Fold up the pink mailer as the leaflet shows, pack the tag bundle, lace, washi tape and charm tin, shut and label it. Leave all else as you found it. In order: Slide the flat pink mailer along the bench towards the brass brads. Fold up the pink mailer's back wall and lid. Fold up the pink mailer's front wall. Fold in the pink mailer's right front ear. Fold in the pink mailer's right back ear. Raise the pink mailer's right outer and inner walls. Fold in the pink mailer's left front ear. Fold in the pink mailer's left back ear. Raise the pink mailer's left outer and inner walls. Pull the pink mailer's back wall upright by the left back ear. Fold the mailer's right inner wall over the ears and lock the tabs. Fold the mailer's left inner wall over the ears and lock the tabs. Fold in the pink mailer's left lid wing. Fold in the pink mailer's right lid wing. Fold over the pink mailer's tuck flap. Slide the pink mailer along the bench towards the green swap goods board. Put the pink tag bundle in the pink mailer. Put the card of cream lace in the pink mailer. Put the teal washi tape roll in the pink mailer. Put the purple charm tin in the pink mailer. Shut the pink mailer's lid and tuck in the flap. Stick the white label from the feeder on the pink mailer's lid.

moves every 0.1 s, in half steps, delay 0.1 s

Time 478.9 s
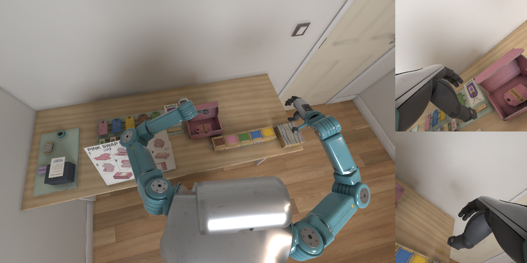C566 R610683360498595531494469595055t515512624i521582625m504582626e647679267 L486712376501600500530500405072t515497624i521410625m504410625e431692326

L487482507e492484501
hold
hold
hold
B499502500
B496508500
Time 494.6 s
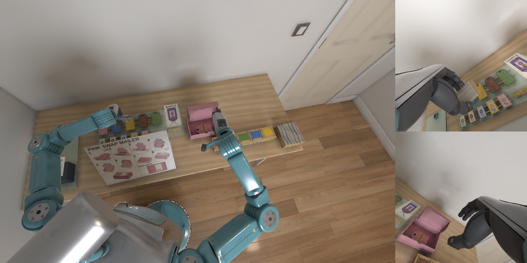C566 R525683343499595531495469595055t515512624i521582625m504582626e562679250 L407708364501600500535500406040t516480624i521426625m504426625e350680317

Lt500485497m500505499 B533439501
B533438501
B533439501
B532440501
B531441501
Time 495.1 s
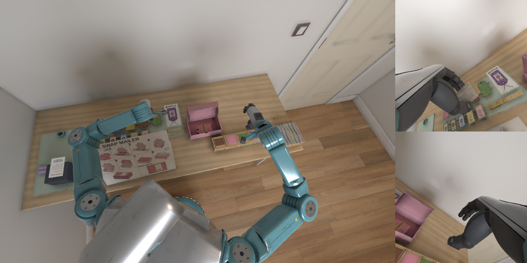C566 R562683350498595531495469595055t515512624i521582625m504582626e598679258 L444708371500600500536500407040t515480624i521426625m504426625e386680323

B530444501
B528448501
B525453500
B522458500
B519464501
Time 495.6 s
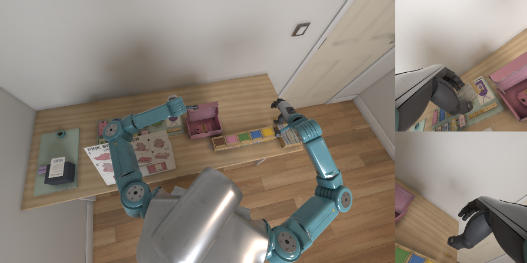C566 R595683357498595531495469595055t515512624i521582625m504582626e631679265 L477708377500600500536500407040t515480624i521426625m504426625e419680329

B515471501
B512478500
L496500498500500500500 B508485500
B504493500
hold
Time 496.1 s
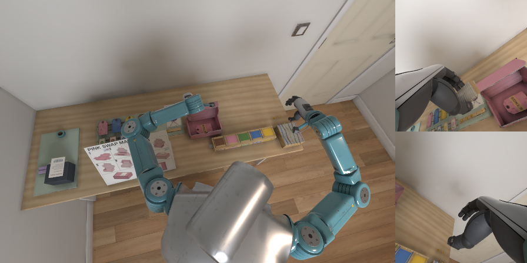C566 R611683360498595531495469595055t515512624i521582625m504582626e648679268 L493708380500600500536500407040t515480624i521426625m504426625e435680332

hold
hold
hold
hold
hold
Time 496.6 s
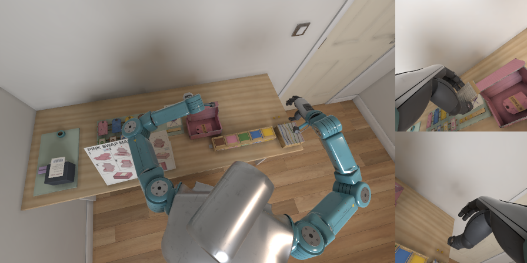C566 R611683360498595531495469595055t515512624i521582625m504582626e648679268 L493708380500600500536500407040t515480624i521426625m504426625e436680333

hold
E497500
E478502
E447506
E413510
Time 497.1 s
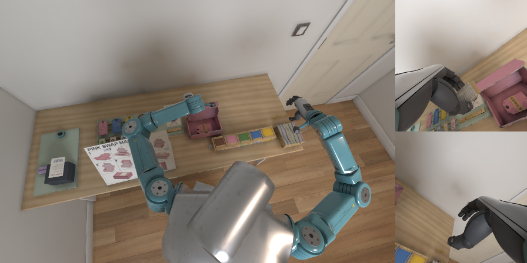C566 R611683360498595531495469595055t515512624i521582625m504582626e648679268 L493708380500600500536500407040t515480624i521426625m504426625e436680333

E387513
E376514
E382513
E405510
E439506
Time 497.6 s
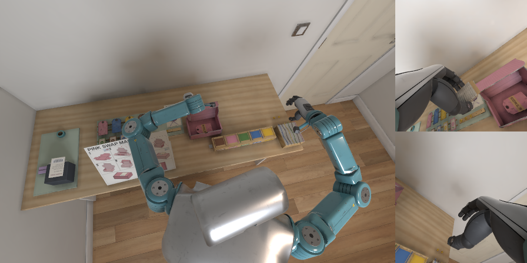C566 R611683360498595531495469595055t515512624i521582625m504582626e648679268 L493708380500600500536500407040t515480624i521426625m504426625e436680333

hold
hold
hold
hold
hold
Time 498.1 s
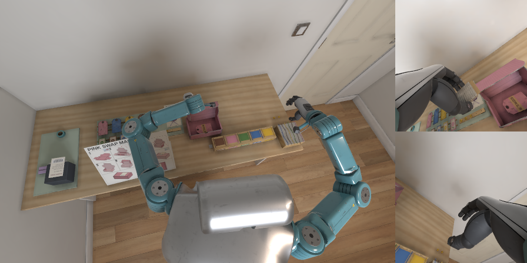C566 R611683360498595531495469595055t515512624i521582625m504582626e648679268 L493708380500600500536500407040t515480624i521426625m504426625e436680333

hold
L509520489500502500500
L516542477500504500500
L525564468500504500500
L529576464500506500500
L533584465500508500500
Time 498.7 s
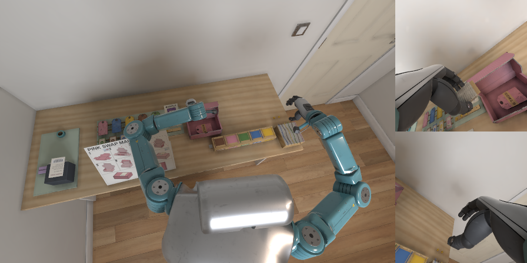C566 R611683360498595531495469595055t515512624i521582625m504582626e648679268 L497718375500600500534500406040t515480624i521426625m504426625e436684332

L531588471500508500500
L529590487500506500500e513536491
L526592502500506500500e515532493
L522590520500508500500
L517590532500508500500
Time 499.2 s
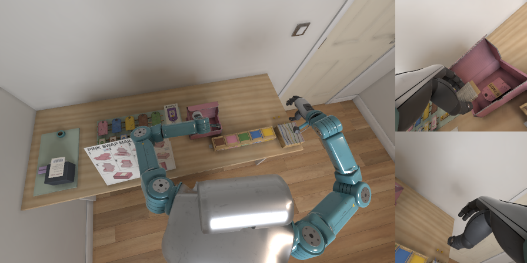C566 R611683360498595531495469595055t515512624i521582625m504582626e648679268 L505741371500600500527500404040t515480624i521426625m504426625e440695329

L514586541500506500500
L512584543500506500500
L509580539
L503580530502504498500e521522494
L498580520e519520494
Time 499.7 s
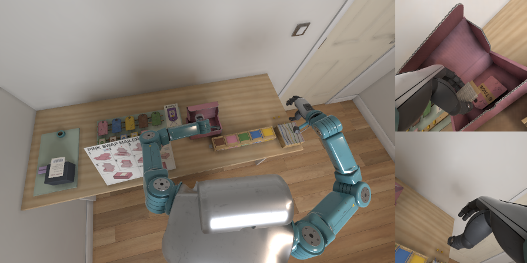C566 R611683360498595531495469595055t515512624i521582625m504582626e648679268 L508764381499600499523500403040t515480624i521426625m504426625e446703328

L497574514
L499552508
L500530502500500500500
L500514500
L500510500
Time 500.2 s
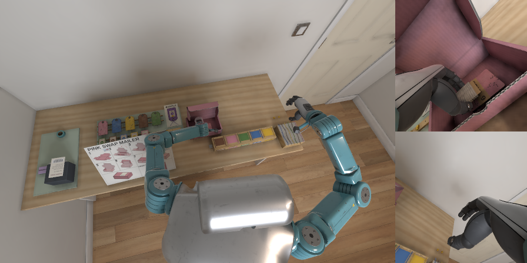C566 R611683360498595531495469595055t515512624i521582625m504582626e648679268 L508778384500600500522500402040t515480624i521426625m504426625e451708326

L500506500
Lt502485497i501508499m499505499
hold
hold
Lt500493499i500505499m500503499
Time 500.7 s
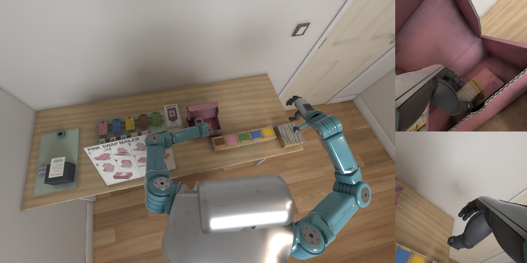C566 R611683360498595531495469595055t515512624i521582625m504582626e648679268 L508779384500600500522500402040t516480624i522426625m503426625e451708326

Lt499500500i499500500m501500500
Lt499501500i499499500m501499500
Lt500501500i499499500m500498500
Lt500501500i500498500m500498500
Lt500502500i500498500m500498500
Lt500508500i500492500m500492500
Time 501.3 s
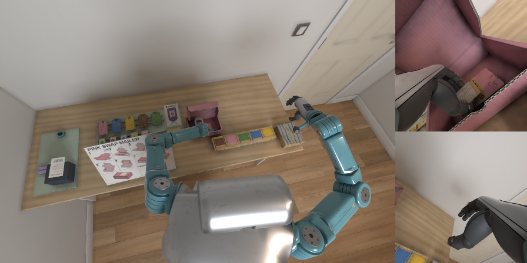C566 R611683360498595531495469595055t515512624i521582625m504582626e648679268 L508779384500600500522500402046t515484624i521423626m504423625e451708326

Lt500511500i500490500m500491500
Lt500508500i500492500
Lt500503500i500497500
hold
hold
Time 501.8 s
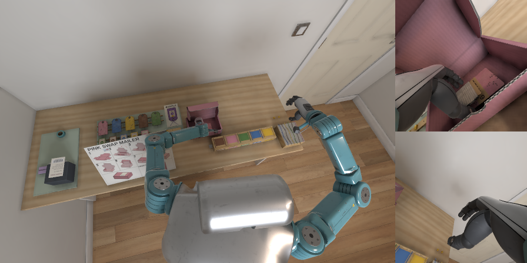C566 R611683360498595531495469595055t515512624i521582625m504582626e648679268 L508779384500600500522500402064t515493624i521414626m504414625e451708326

hold
L500498500
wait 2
L500476498
L500438496
L501408490
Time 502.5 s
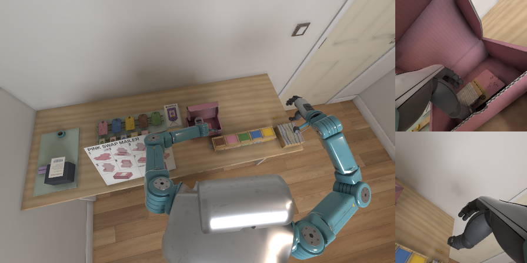C566 R611683360498595531495469595055t515512624i521582625m504582626e648679268 L508775383500600500522500402064t515493624i521414626m504414625e450708326

L500402480e473464514
L499408466e471464511
L498412454
L493414447
L486414449
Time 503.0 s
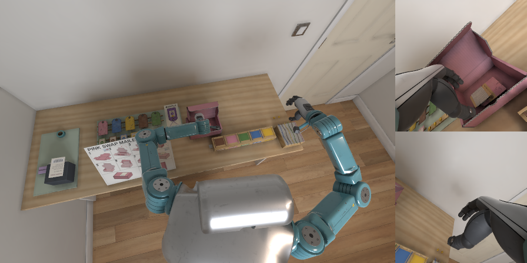C566 R611683360498595531495469595055t515512624i521582625m504582626e648679268 L507751375500600500522500402064t515493624i521414626m504414625e443699329

L473414464
L460416480
L446420497e452452494
L437426512
L429432526
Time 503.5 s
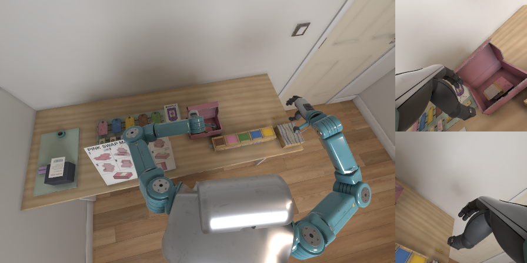C566 R611683360498595531495469595055t515512624i521582625m504582626e648679268 L497729369500600500522500402064t515493624i521414626m504414625e433691328

L427438532
L424440538
L424442538
L431448534500498500500
L443458529
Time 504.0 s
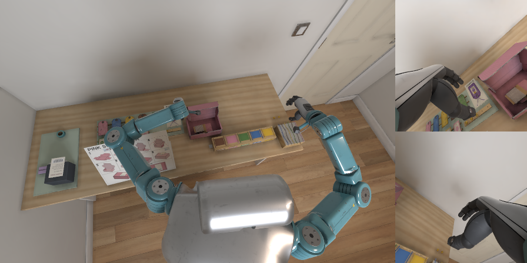C566 R611683360498595531495469595055t515512624i521582625m504582626e648679268 L478713378500600500522500402064t515493624i521414626m504414625e420680322

L462472521
L483488509
hold
L500500500
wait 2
B498504500
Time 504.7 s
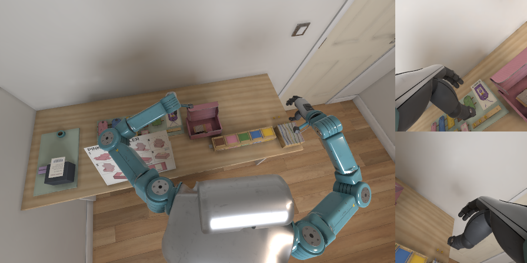C566 R611683360498595531495469595055t515512624i521582625m504582626e648679268 L471708381500600500522500403064t515493624i521414626m504414625e416676319

B494510500
B490518499
B487525499
B483532499
B480538499
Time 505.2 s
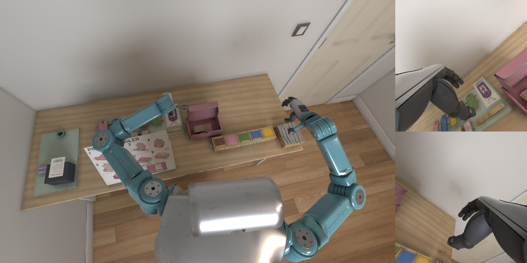C566 R604683358498595531495469595055t515512624i521582625m504582626e640679266 L464708380500600500522500403064t515493624i521414626m504414625e408676318

B477543499
B474548498
B472552498
B470556498
B469559499
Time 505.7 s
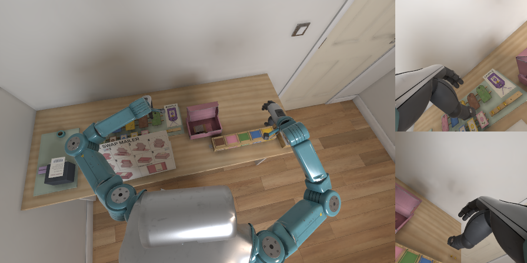C566 R578683353498595531495469595055t515512624i521582625m504582626e613679260 L438708375500600500522500402064t515493624i521414626m504414625e382676313

B467561498
B467562498
B467563498
B467562498
B467560498
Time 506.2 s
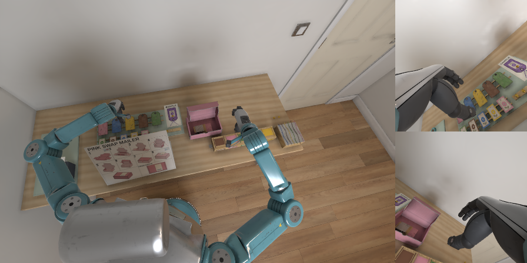C566 R541683345499595531496469595055t515512624i521582625m504582626e576679252 L401708368500600500521500402064t515493624i521414626m504414625e345676307

B469558498
B471555498
B473551499
B475546499
B478541499
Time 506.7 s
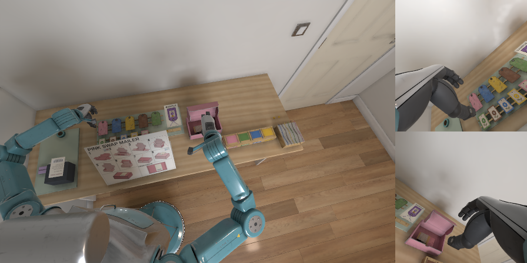C566 R507683338499595531496469595055t515512624i521582625m504582626e542679245 L368708362500600500520500402064t515493624i521414626m504414625e311676301

B481536499
B484529499
B488522499
B492515499
B496508500
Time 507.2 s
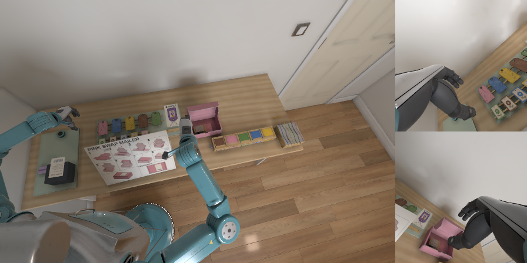C566 R487683334499595531497469595055t515512624i521582625m504582626e522679241 L348708359500600500520500402064t515493624i521414626m504414625e291676298

hold
hold
hold
hold
hold
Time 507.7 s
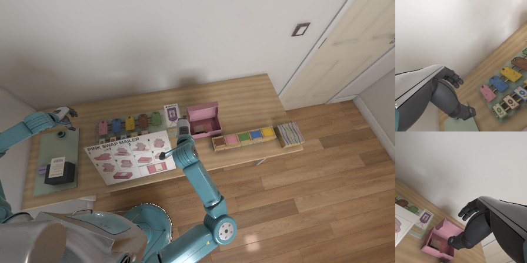C566 R485683334499595531497469595055t515512624i521582625m504582626e520679241 L346708358500600500520500402064t515493624i521414626m504414625e289676298

hold
hold
L482516505500498500500
L459536509500494500500
L439554512500490500500
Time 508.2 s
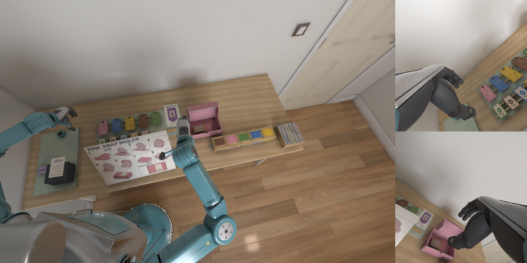C566 R485683334499595531497469595055t515512624i521582625m504582626e520679241 L345709359500600500521500402064t515493624i521414626m504414625e288676297

L429562516500490500500
L423568517500490500500
L421568517500490500500
L423570517500488500500
L423568517502488500500
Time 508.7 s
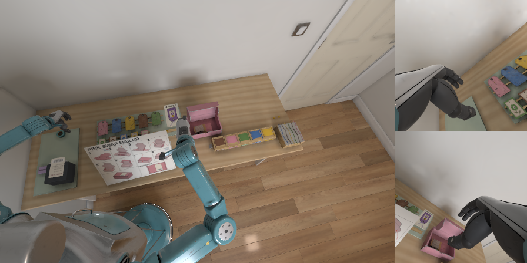C566 R485683334499595531497469595055t515512624i521582625m504582626e520679241 L326725363500600499529499404064t515493624i521414626m504414625e280677288

L423568517502488500500
L423568517500488500500
L423568517500490500500
L423568517500490500500
L423568517502488500500
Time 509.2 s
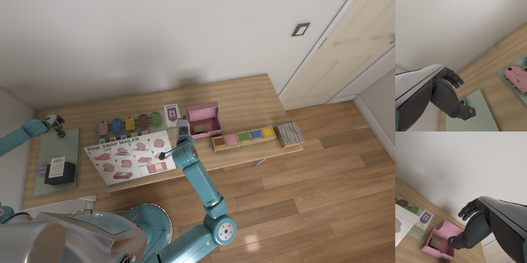C566 R485683334499595531497469595055t515512624i521582625m504582626e520679241 L306743367500600499539499408064t515493624i521414626m504414625e277678284

L423568517502488500500
L423568515500488502500
L425568515500490502500
L433568516502490500500e521528517
L443568512502492500500
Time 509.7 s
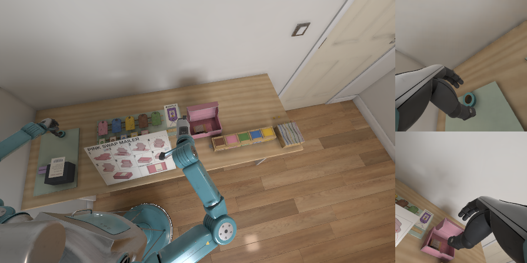C566 R485683334499595531497469595055t515512624i521582625m504582626e520679241 L286761372500600499548499412064t515493624i521414626m504414625e280684285

L467560510
L488550503
L498528500
hold
L500500500500498500500
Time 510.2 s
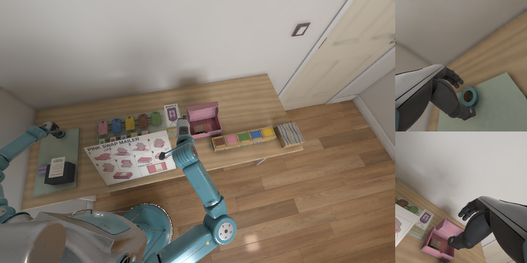C566 R485683334499595531497469595055t515512624i521582625m504582626e520679241 L278775374500600500551500414064t515493624i521414626m504414625e285691289

hold
hold
L500512500
L498526500
L498530500
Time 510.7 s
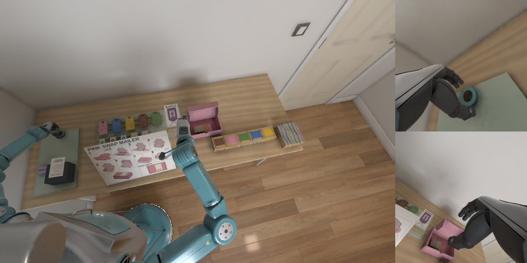C566 R485683334499595531497469595055t515512624i521582625m504582626e520679241 L278776374500600500552500414064t515493624i521414626m504414625e286692289

L500522502
hold
hold
L498500500
hold
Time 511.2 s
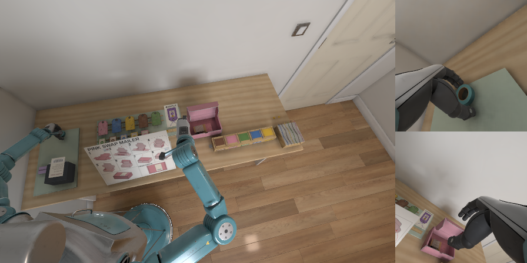C566 R485683334499595531497469595055t515512624i521582625m504582626e520679241 L278781374500600500552500414064t515493624i521414626m504414625e289695290

hold
Lt500494500i500504500m500505500
hold
Li500504500m500505500
Lt500496500i500505500m501500500
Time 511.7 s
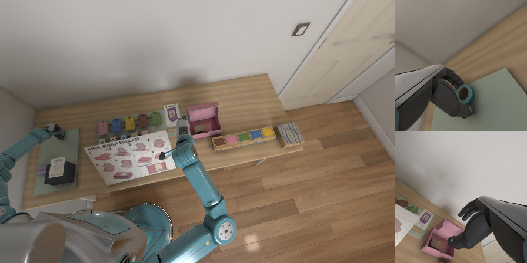C566 R485683334499595531497469595055t515512624i521582625m504582626e520679241 L277781374500600500552500414057t515488624i521417626m504416625e289695290

Lt500496500
L502500498t500496500i500505500
Lt500496500i500505500
Lt500496500i500506500m499500500
Li500506500
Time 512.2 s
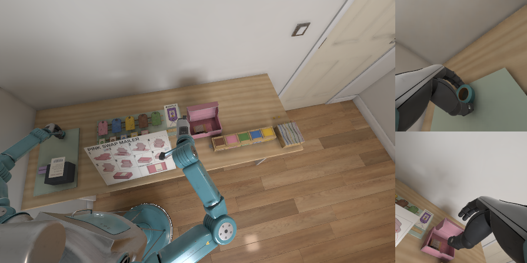C566 R485683334499595531497469595055t515512624i521582625m504582626e520679241 L278781374500600500552500414049t515483624i521423626m505415625e288695290

Lt500498500i500502500m500501500
Lt501492499i500505499m500504500
Lt501485497i500509498m500505499
Lt501484497i499510498m500505499
Lt501484497i499513497m500505499
hold
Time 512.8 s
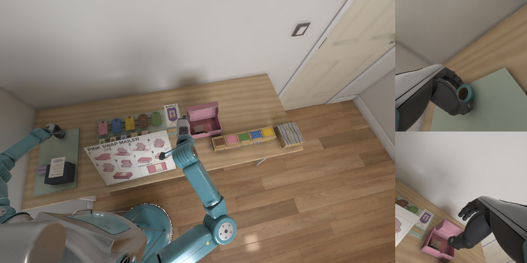C566 R485683334499595531497469595055t515512624i521582625m504582626e520679241 L278781374500600500552500414043t514480624i522424626m504420625e288695290

Lt503486498i500514498m500503500
L500496500
L500488500
L500472500
L500452500
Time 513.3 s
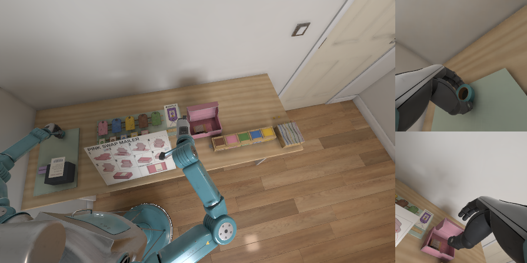C566 R485683334499595531497469595055t515512624i521582625m504582626e520679241 L278780374500600500552500414041t515480624i522424626m504424625e288694290

L500452500
L500474500
hold
L500500502
hold
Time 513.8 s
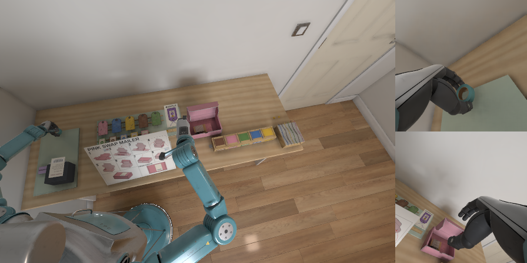C566 R485683334499595531497469595055t515512624i521582625m504582626e520679241 L278772374500600500552500414041t515480624i522424626m504424625e284690288

L500496500
L500476498
L506450498
L528434496500504500500
L555432491500506500500
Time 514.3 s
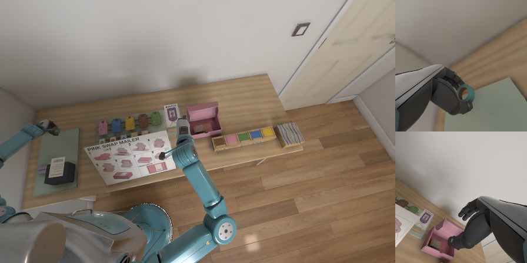C566 R485683334499595531497469595055t515512624i521582625m504582626e520679241 L278767374500600500552500414041t515480624i522424626m504424625e282687287

L575438489500506500500
L585446487498508500500
L589450488498508500500t503486497i498515497
L589450488500508500500
L589452486500508500500e505492510
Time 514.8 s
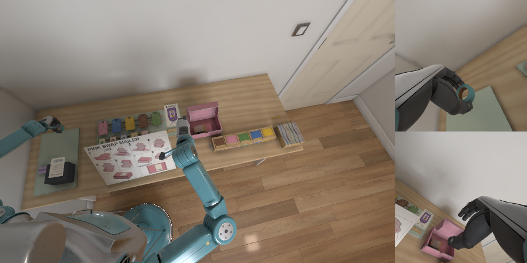C566 R485683334499595531497469595055t515512624i521582625m504582626e520679241 L297751371500600500546500411041t515480624i522424626m504424625e279681285

L589452486498508500500e511494517
L589452488498508500500
L589452488500508498500
L589452488500508498500
L589452488498508500500
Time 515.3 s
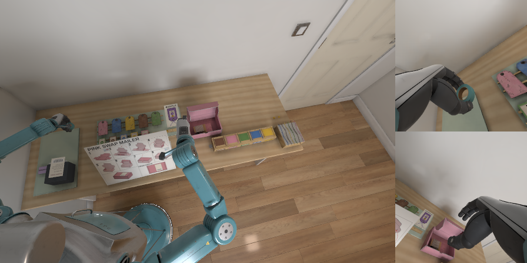C566 R485683334499595531497469595055t515512624i521582625m504582626e520679241 L320738367500600500540500408041t516480624i521424626m504424625e282681289

L589450488498508500500
L589450488500508500500
L589452486500508500500e544502541
L589452486500508500500
L589450488500508500500
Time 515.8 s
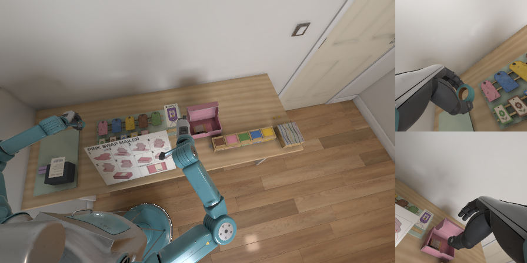C566 R485683334499595531497469595055t515512624i521582625m504582626e520679241 L344725364500600500533500406041t516480624i521424626m504424625e291683298

L589450488500510500500
L589452486500508500500
L585454485498508500500
L575460489498506500500
L559468492500506500500e547484525
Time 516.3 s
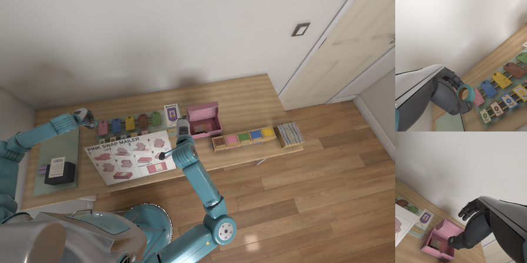C566 R485683334499595531497469595055t515512624i521582625m504582626e520679241 L367712360500600500526500403041t516480624i521424626m504424625e307682309

L532482496
hold
hold
hold
Lt501486497
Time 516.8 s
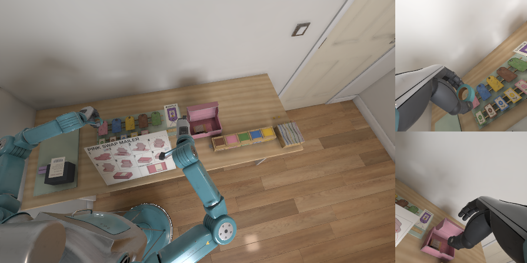C566 R485683334499595531497469595055t515512624i521582625m504582626e520679241 L375708359500600500524500403041t516480624i521424626m504424625e314680313

B501498500
B503493500
B507486500
B511478500
B515471500
